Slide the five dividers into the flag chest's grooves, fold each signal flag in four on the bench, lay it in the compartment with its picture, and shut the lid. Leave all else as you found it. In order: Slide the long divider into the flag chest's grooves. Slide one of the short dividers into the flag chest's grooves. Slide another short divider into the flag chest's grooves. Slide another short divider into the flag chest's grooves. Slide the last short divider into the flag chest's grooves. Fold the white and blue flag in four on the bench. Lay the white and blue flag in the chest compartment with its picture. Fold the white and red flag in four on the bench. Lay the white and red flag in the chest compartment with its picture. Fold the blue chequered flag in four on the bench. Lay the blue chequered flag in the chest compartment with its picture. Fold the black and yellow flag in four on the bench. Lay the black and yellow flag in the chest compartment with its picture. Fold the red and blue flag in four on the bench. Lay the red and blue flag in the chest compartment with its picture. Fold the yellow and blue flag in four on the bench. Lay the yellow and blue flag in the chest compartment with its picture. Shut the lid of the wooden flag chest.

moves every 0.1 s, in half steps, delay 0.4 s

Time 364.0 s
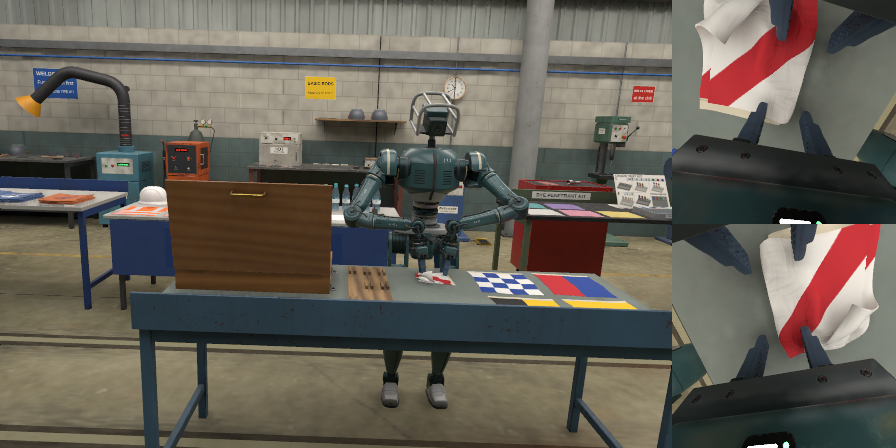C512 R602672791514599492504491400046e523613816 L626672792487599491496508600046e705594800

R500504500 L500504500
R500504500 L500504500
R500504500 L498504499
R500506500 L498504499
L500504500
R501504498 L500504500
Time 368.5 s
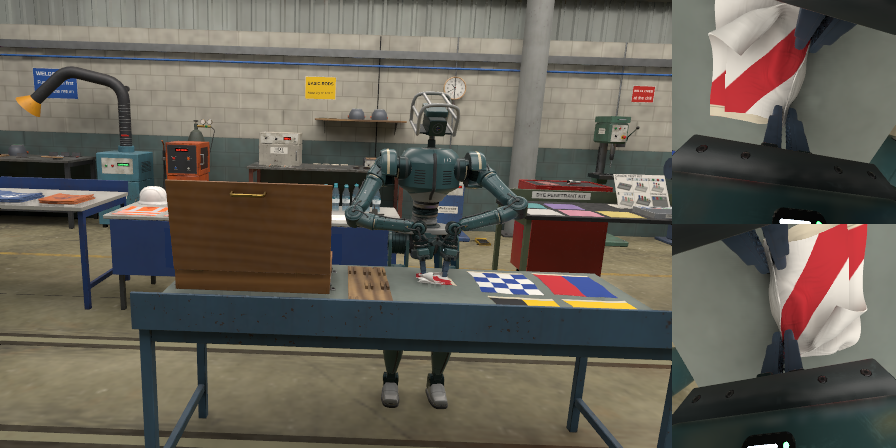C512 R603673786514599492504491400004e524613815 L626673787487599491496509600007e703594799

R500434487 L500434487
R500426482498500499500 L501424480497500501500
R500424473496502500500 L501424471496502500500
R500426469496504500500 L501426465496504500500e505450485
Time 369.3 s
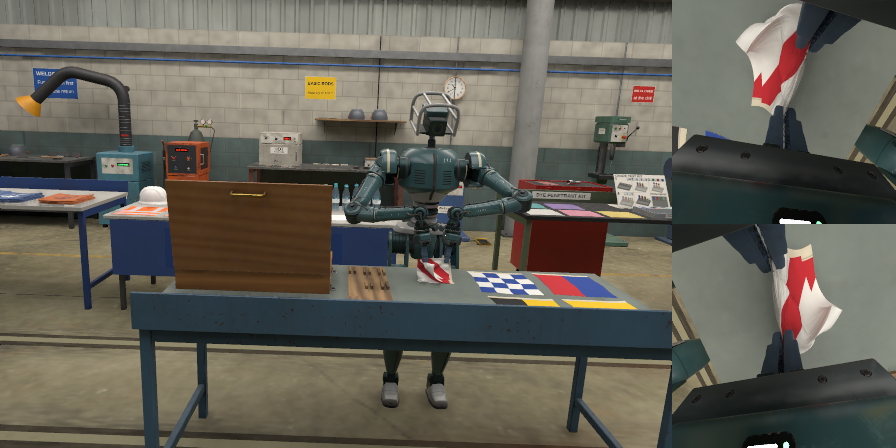C512 R603651780515598490503489401004e524605807 L626652781486598489496511599004e707582796

R499432511488500501500 L501432512487500500500
R499444511490500502500 L501442512489500499500
R498460508493500501500e501478485 L502458510494500499500
R499470506496500500500e497476488 L501470507496500500500
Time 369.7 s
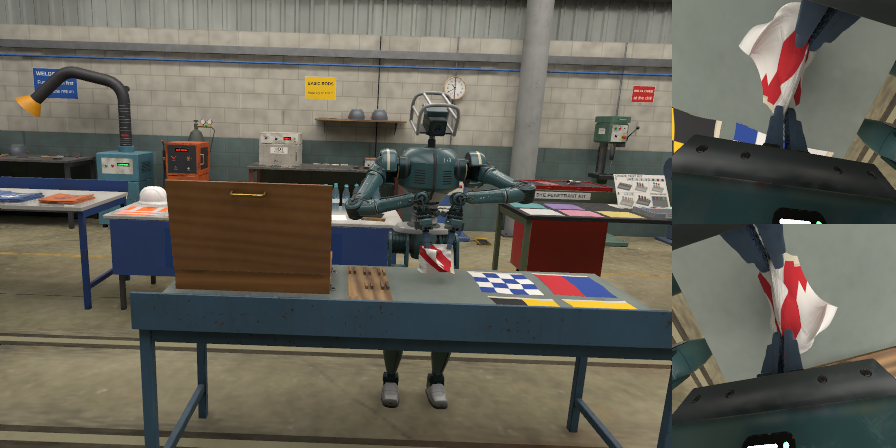C512 R603636777514598483501483401004e524601804 L626637777486598483499517599004e708575794

R498486504497502501500e497484492 L501486503
hold
R498502499500500500500
L500500500
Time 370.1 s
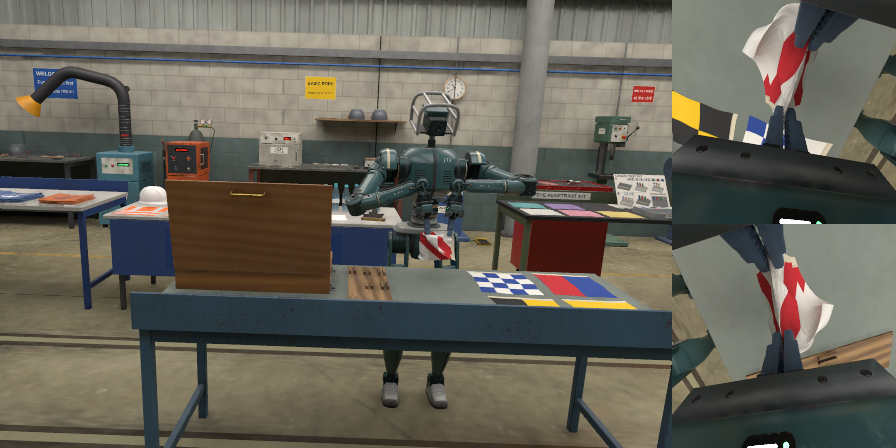C512 R603623779514596476501475403004e525595799 L626623779486596475499525597004e709568794

R500500500
hold
hold
hold
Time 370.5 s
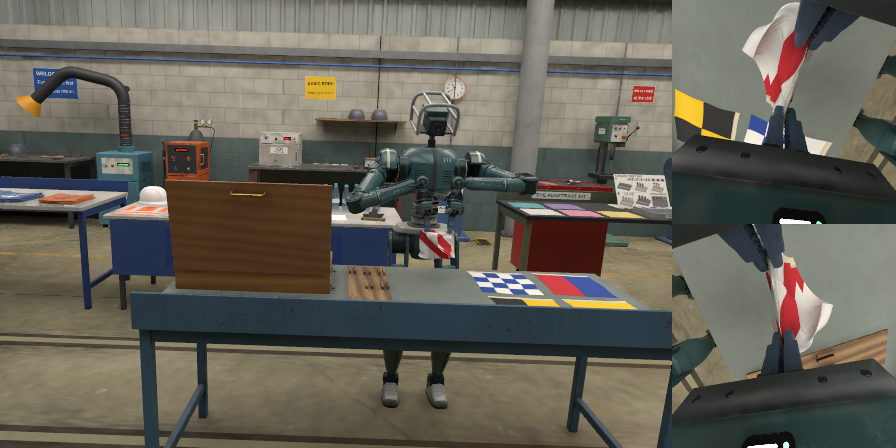C512 R603622780514596475500475403004e524594799 L626622780486596475499526597004e709568794

hold
hold
hold
hold
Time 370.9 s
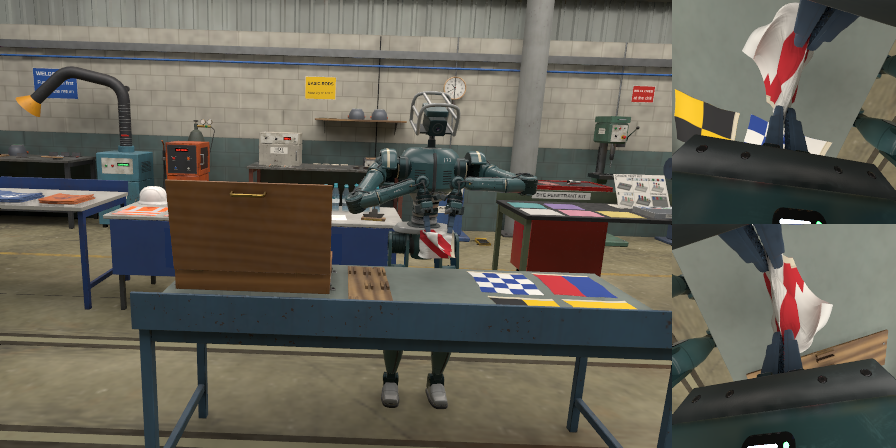C512 R603622780514596475501475403004e525594799 L626622780486596475499526597004e709568793

hold
hold
hold
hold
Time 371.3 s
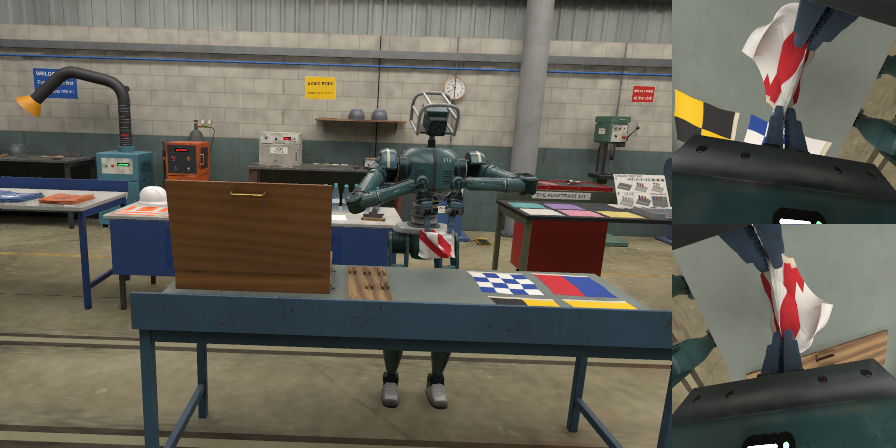C512 R603622780514596475501475403004e525594799 L626622780486596475499526597004e709568793

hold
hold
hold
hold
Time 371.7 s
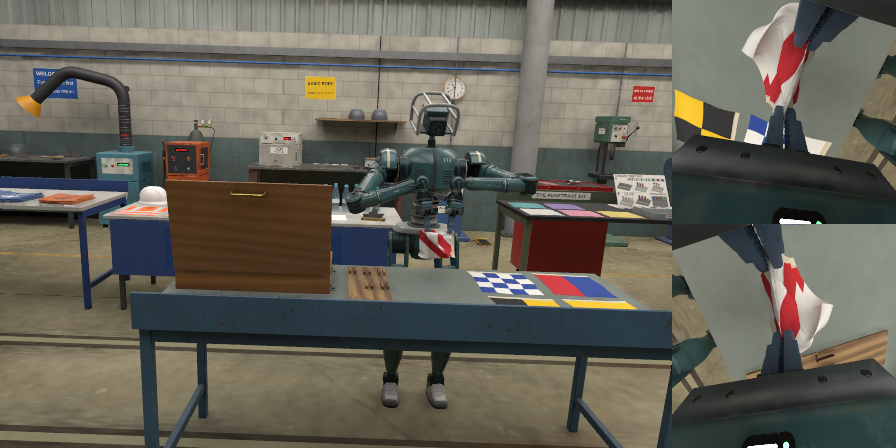C512 R603622780514596475501475403004e525594799 L626622780486596475499526597004e709568793

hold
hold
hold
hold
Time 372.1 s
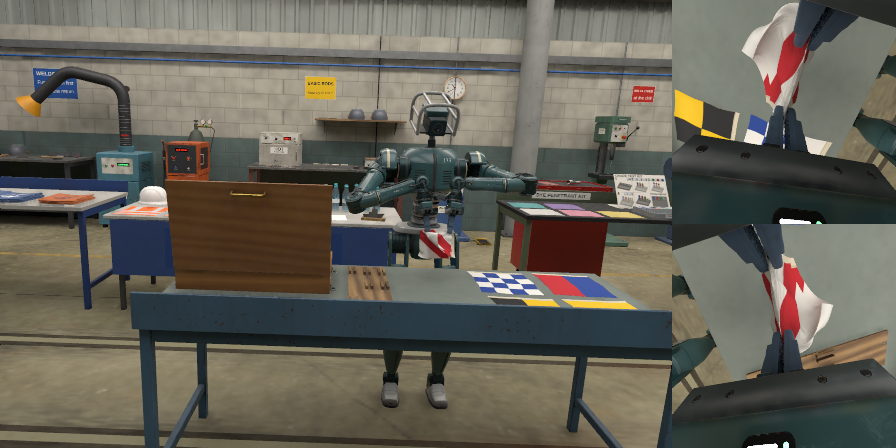C512 R603622780514596475501475403004e525594799 L626622780486596475499526597004e709568793

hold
B500499500
B500497500
B500495500
B500494500
B500492500
B500490500
B500488500
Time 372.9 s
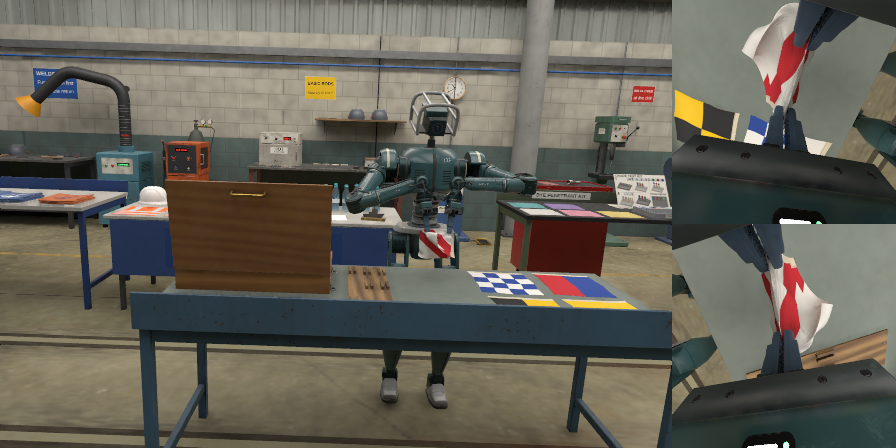C512 R602622779514596475501475403004e524594799 L625622780486596475499526597004e708568793

B500486499
B500484499
B500483500
B500481500
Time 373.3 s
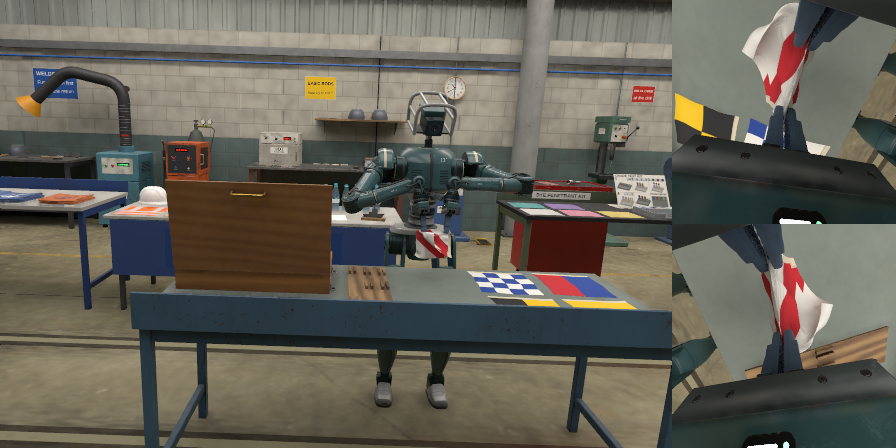C512 R599622779514596475501475403004e521594799 L622622780486596475499526597004e705568793

B499479500
B499478500
B500477499
B500475499
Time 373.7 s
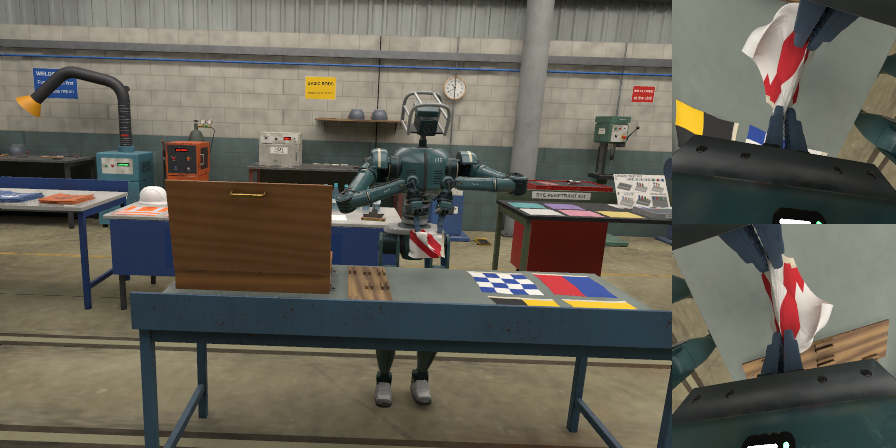C512 R590622779514596475500475403004e512594799 L613622779486596475499526597004e696568793

B500473500
B500471500
B500470499
B500469499
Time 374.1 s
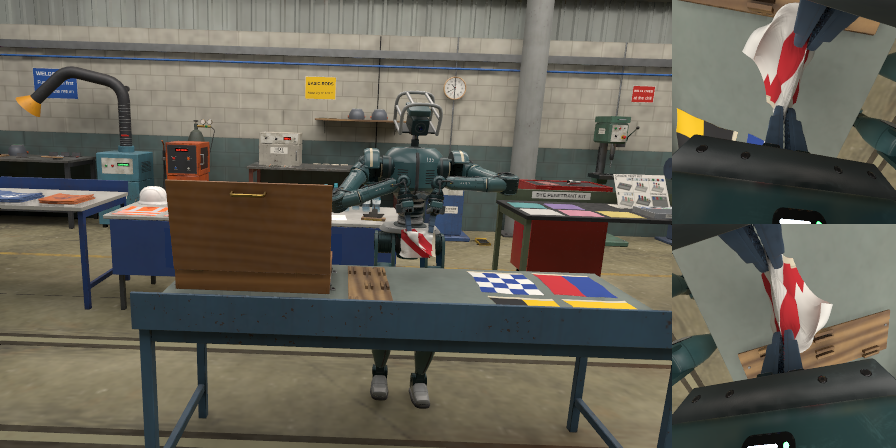C512 R581622779514596475500475403004e504594799 L604622780486596475500526597004e688568793

B500468500
B499467500
B499466499
B500464499
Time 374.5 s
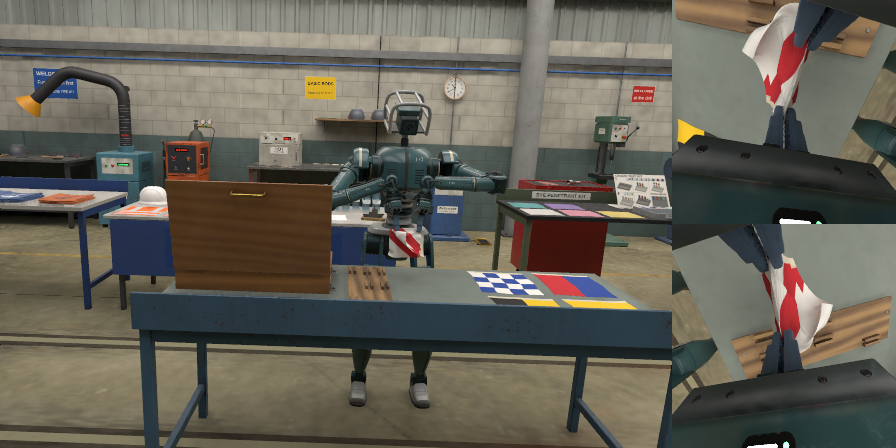C512 R568622779514596475500475403004e492594799 L591622779486596475500526597004e676568793

B500464499
B500463499
B500463499
B500462500
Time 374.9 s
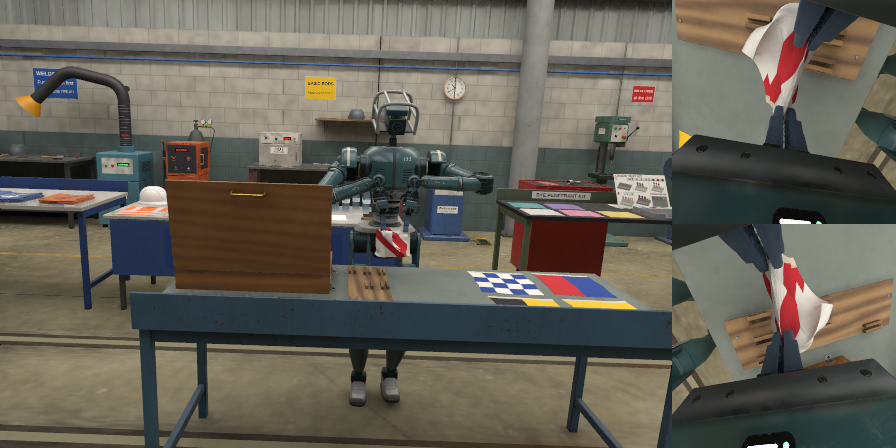C512 R554622779514596475500475403004e477594799 L577622779486596475500526597004e661568793

B499461500
B499460499
B500460499
B500459499
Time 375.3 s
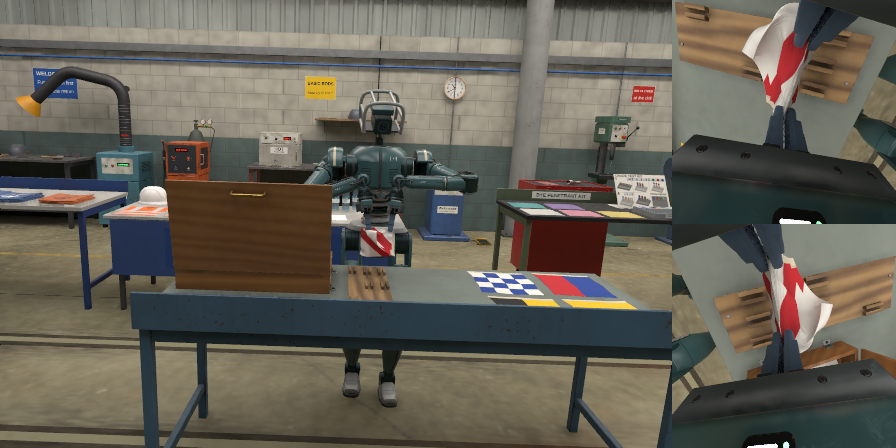C512 R537622779514596475500475403004e461594799 L560622779486596475500526597004e645568792

B500459500
B499459499
B499459499
B500459499
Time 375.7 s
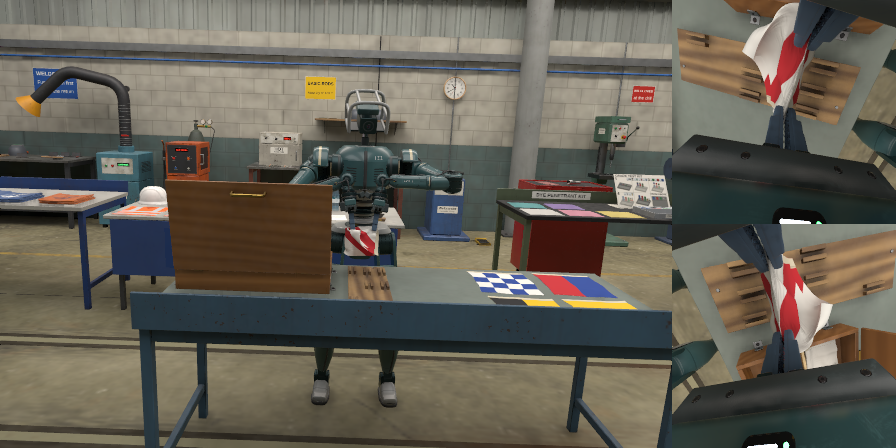C512 R520622779514596475500475403004e443594800 L543622779486596475500526597004e627568792

B500459500
B500460499
R500500500 B500460499
B500460499
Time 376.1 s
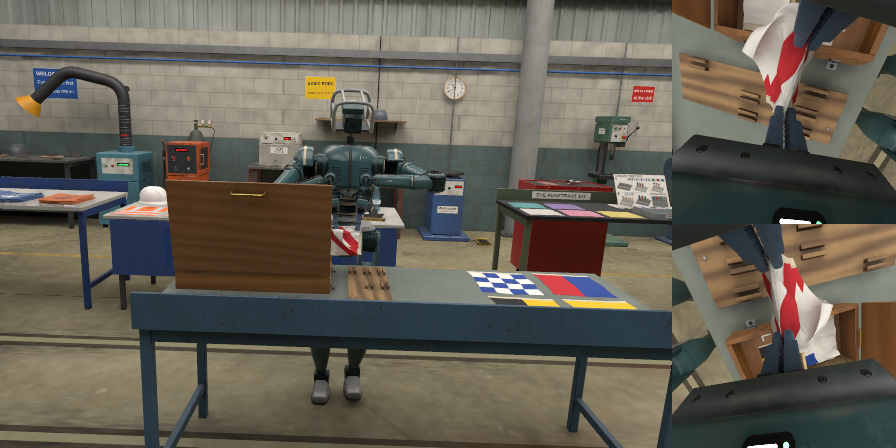C512 R501622780514596475499475403004e425594800 L524622779486596475501526597004e609568792

B499461500
B499462500
B500463499
B500462499
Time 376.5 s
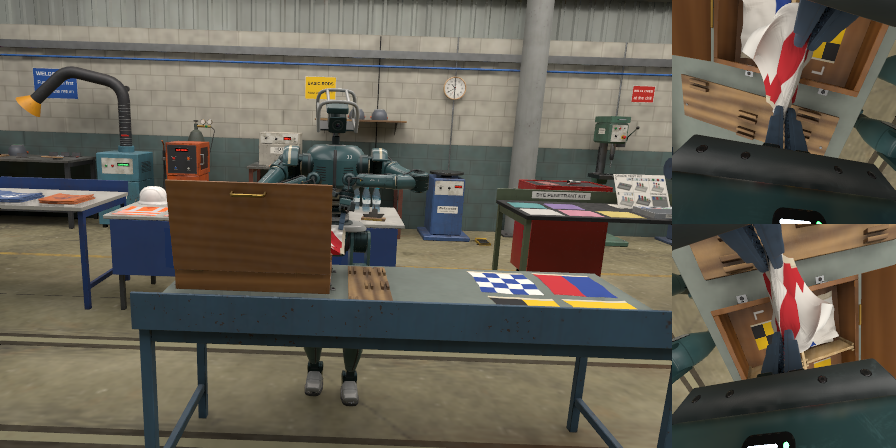C512 R481622779514596475499475403004e403594800 L504622779486596475501526597004e587568792

B500463499
B500465500
B500466500
B499467499
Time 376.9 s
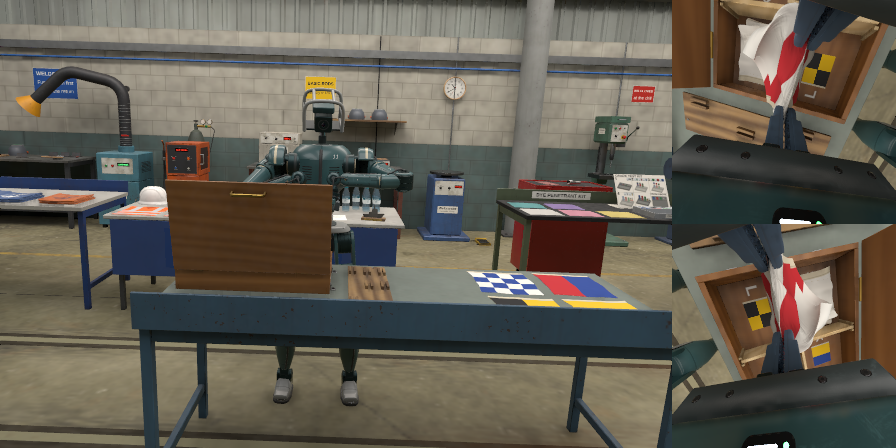C512 R467622780514596475499475403004e390594800 L490622779486596475501526597004e574568792

B499468499
B500469499
B500470500
B500472500
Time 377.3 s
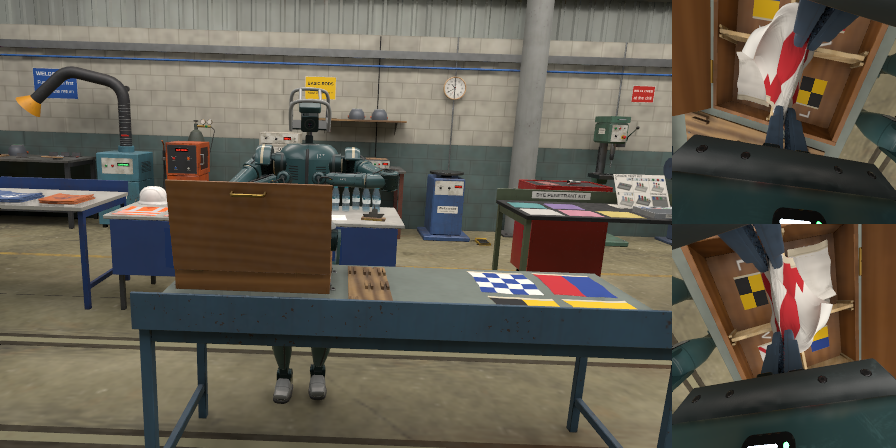C512 R449622780514596475499475403004e371594801 L472622779486596475501526597004e555568792

B500473500
B500474499
B500476499
B500478499
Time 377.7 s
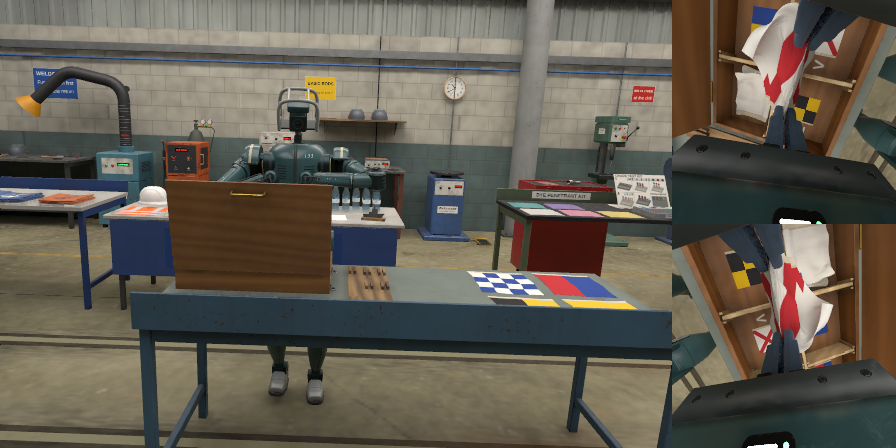C512 R437622780514596475499475403004e361594801 L460622780486596475501525597004e545568792

B499480500
B499481500
B500482500
B500484500
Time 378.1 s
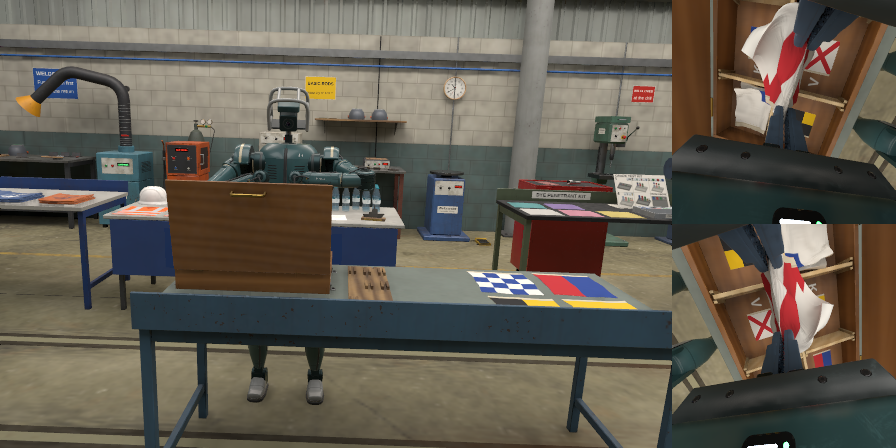C512 R426622780514596475498475403004e349594801 L449622780486596475501526597004e533568792

B500486500
B500489500
B500490499
B500492499
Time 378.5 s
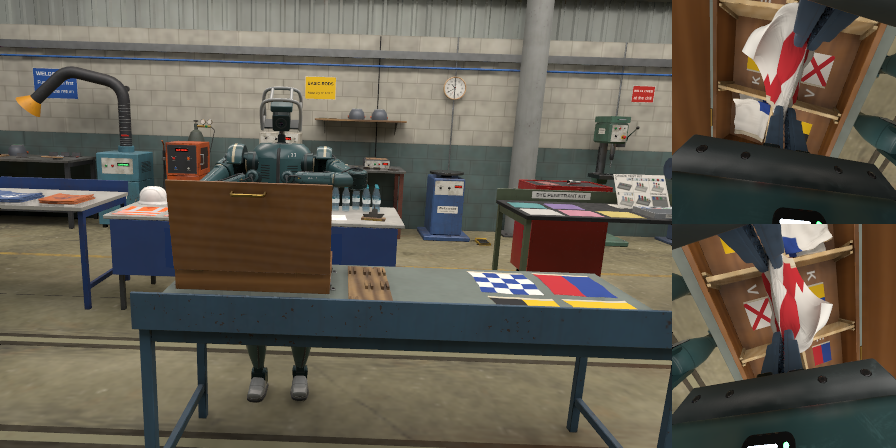C512 R418622780514596475498475403004e341594802 L441622780486596475501526597004e525568792

B500494500
B500496500
B500497500
hold
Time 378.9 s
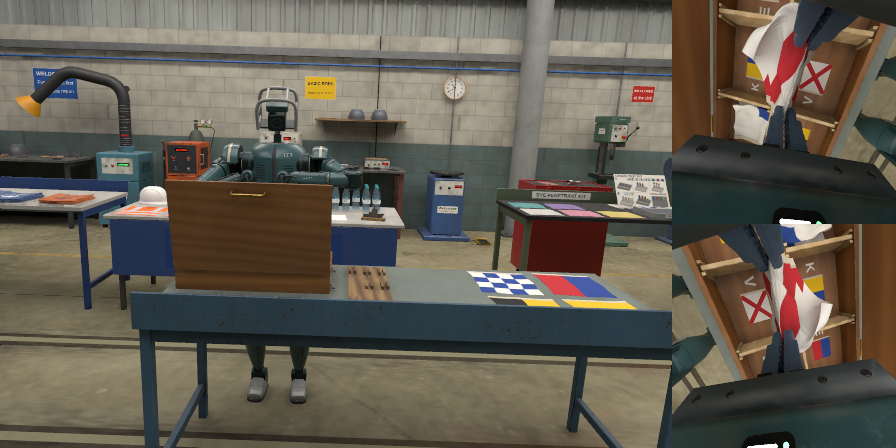C512 R413622780514596475498475403004e335594802 L436622780486596475502526597004e519568792

hold
hold
hold
hold
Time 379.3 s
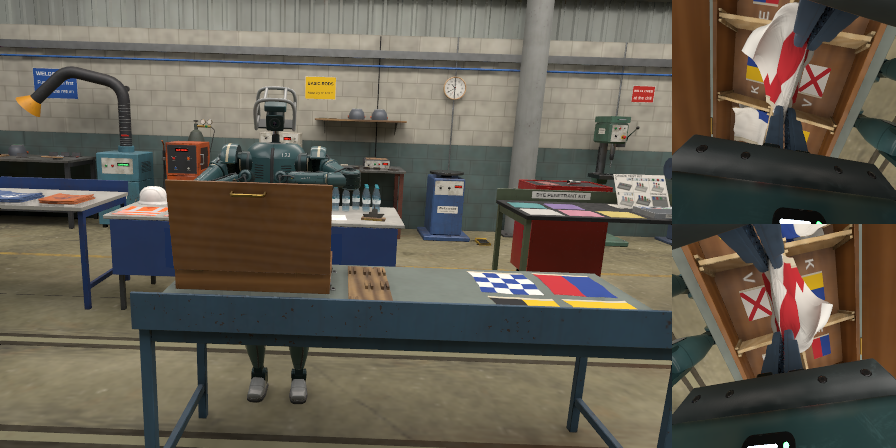C512 R411622780514596475498475403004e333594802 L434622780486596475502526597004e517568792

hold
R501508498497500501500 L501508498497500501500
R502516496496500500500 L501516498496500500500
R500526496491498500500 L500526496493498501500
R501534494489498499500 L499534493488498501500
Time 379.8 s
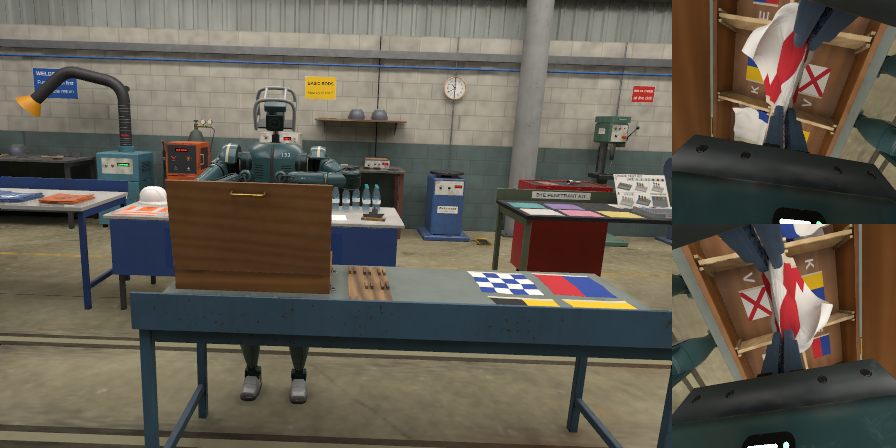C512 R411622780514596475498475403004e333594802 L434622780486596475502526597004e517568792

R502544492487498500500 L502544492487498500500
R503552488484498501500 L503550490485498499500
R503556486484498501500 L501552489484498501500
R501554485485500499500 L500552487484498501500
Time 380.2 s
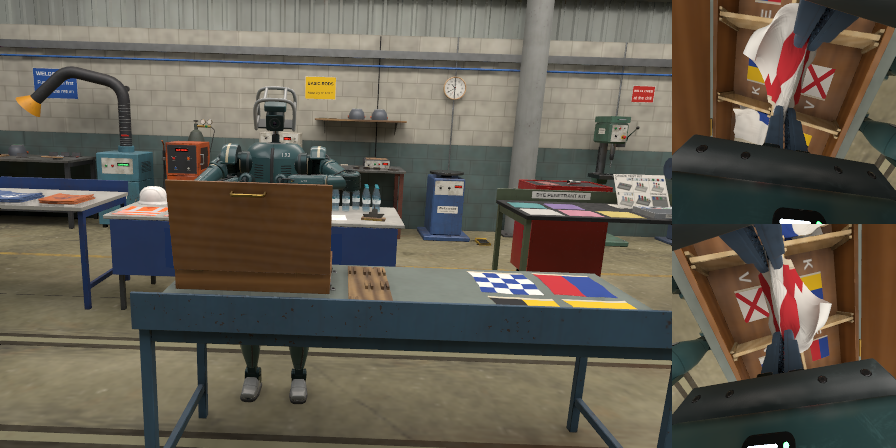C512 R411626779514594470499470405004e333595803 L434627779485594471501530595004e517570792

R501554485487500500500 L501554485487500500500
R502552487489500499500 L500552487491500500500
R501550503 L501552503
R500546522 L500548522e495526506
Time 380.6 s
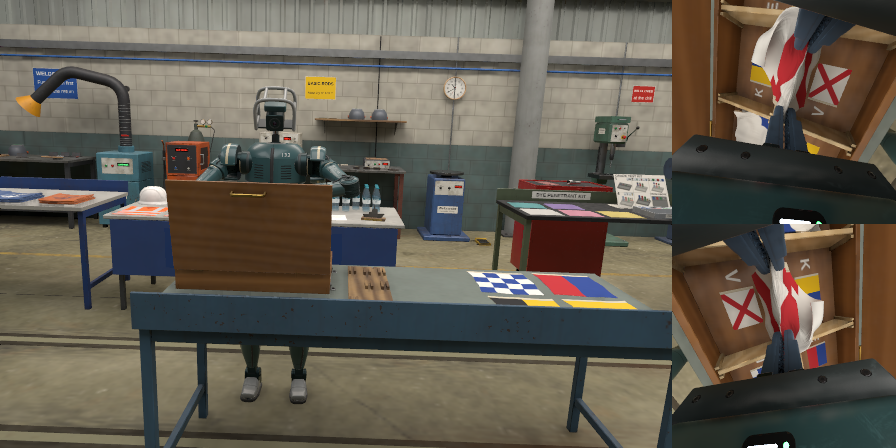C512 R412637777514591460501460408004e331600807 L435638777486591460499540591004e517576793

R500542536502500501500 L500542536502500501500e495524506
R501540543504500500500 L501540543e496526509
R500538545507500499500 L500540545506500501500
R500540547509500500500 L500540545509500500500
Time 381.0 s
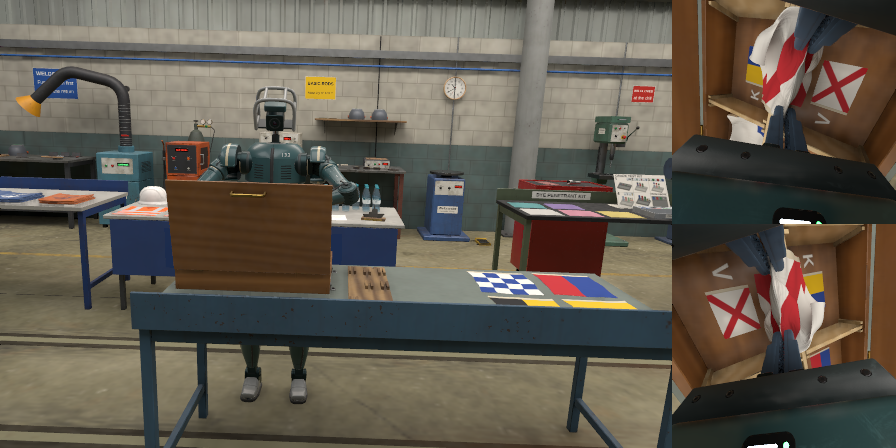C512 R412650777514588455501454411004e330605812 L435650777486588455499545589004e515585795

R500540547513500500500 L500540545513500500500
R500540545516500499500 L500540545518500500500
R500534540516500499500 L500534540518500500500
R500528536515500501500 L501528534516500499500
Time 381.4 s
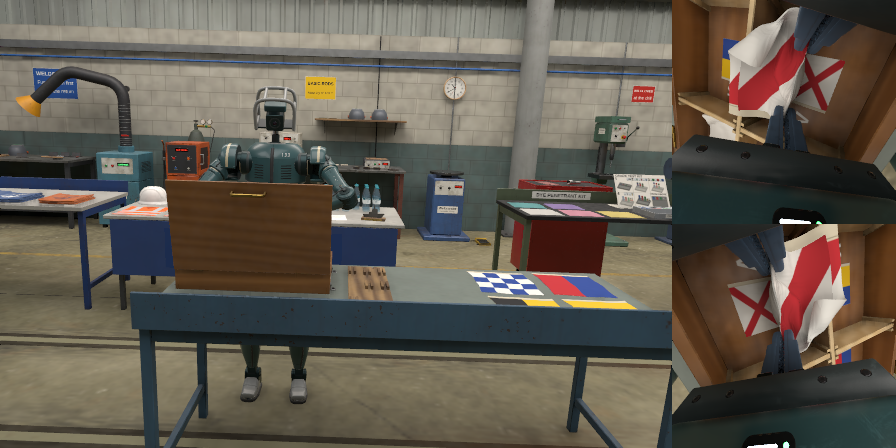C512 R412659786514590459501459409004e330609817 L435659787486590459499541591004e514591797

R501520525513500500500 L501522525512500499500
R500516518509500500500 L500516518509500500500
R500508509504500500500 L499508511
hold
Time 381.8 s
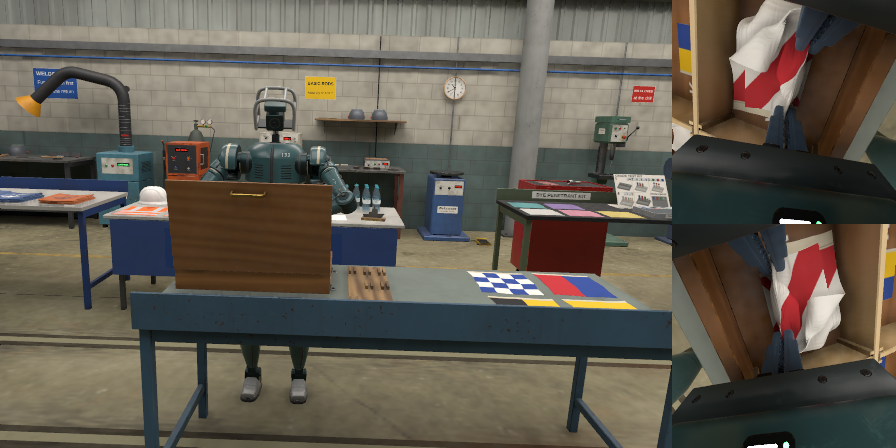C512 R412666794514594469501468405004e329611819 L435666795486594469499531595004e514594799

R500500500
L500502500500500500490
hold
hold
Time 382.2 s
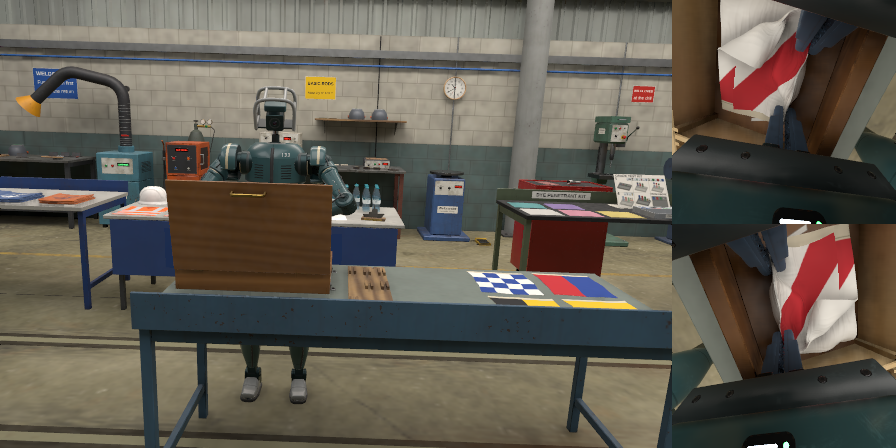C512 R412668798514596474501474403004e330613821 L435669798486596474499526596005e513596800

L502504501
hold
hold
hold
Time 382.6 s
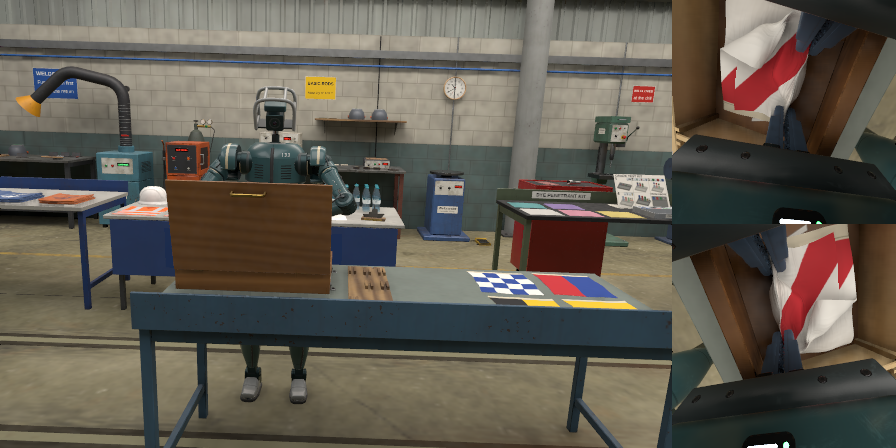C512 R412668798514596474501474404004e330613821 L435668798486595473499527596004e513596800

R499496497500500500513 L502500501503500499513
R499494497 L503496499
R501494498 L501498498
hold
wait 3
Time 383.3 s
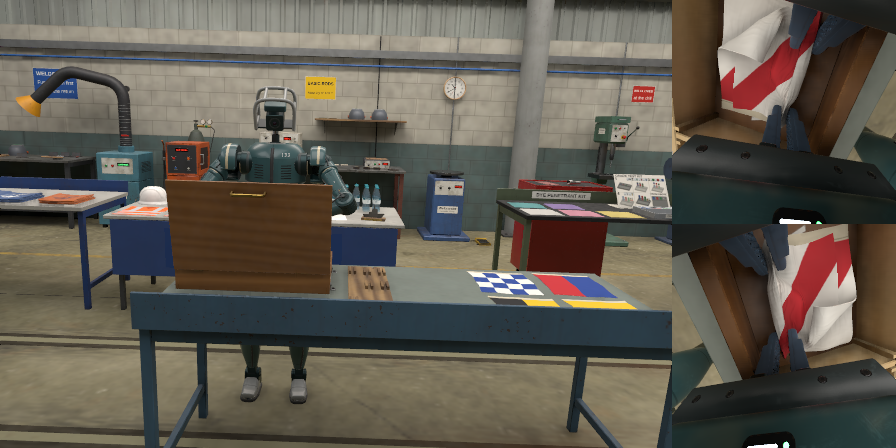C512 R412668797514596474501474403017e330612820 L435668798486596474499526597014e514596800

hold
R498492499 L500490500
R497480501 L502478501
R497466501 L502466501
R498458499 L502458501
R499448497502500501500 L505448498e504468487
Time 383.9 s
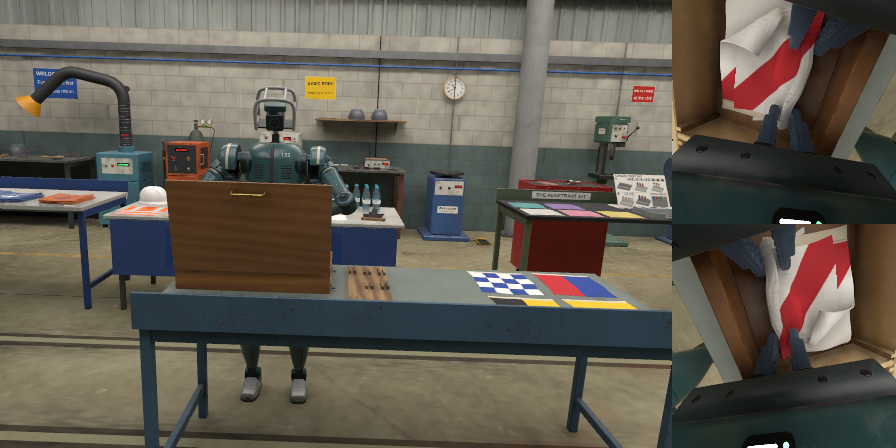C512 R412667797514596474501474403017e330612820 L435668798486596474499526597017e514595799

R498440495504502502500 L510440494501500498500
R497444483506502505500 L524444483505500494500
R494458475511502510500 L537458474512498490500
R496472467514502511500e522476460 L548470466514498489500
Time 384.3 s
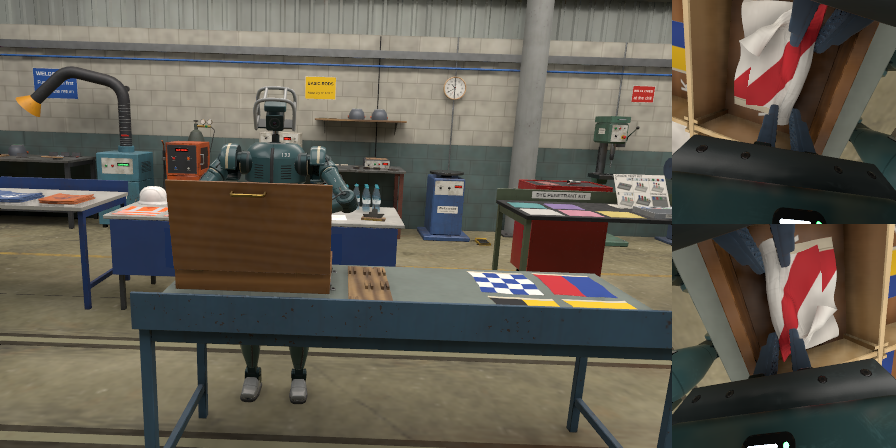C512 R412661797514595474501474404017e329611819 L435661798486596474499526597017e515592798

R497480465516502512500 L552478463515498487500
R496484467514502511500 L545484466514498489500
R497486474511500510500 L537486474512498490500
R499490479508500506500 L528490478508500493500
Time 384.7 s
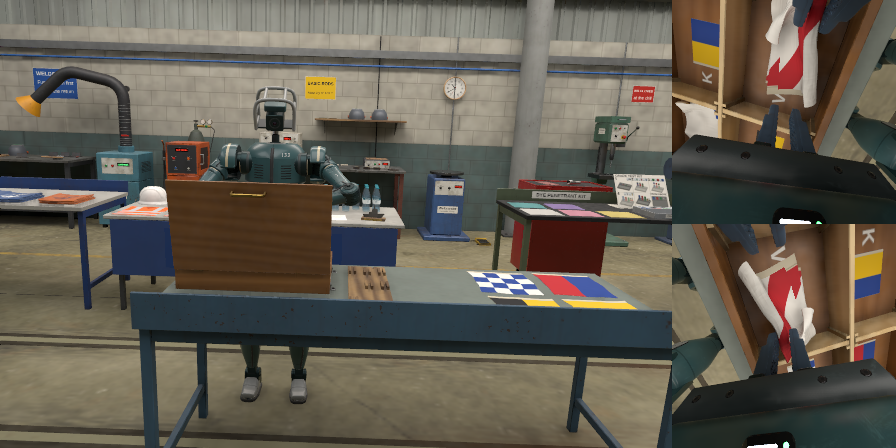C512 R411649794510597479500478402017e331607813 L440650794490597478499522598017e519583796

R498494486506500505500 L520494485504500495500
L511498492
R499498497 L504498497501500498500
R500500500
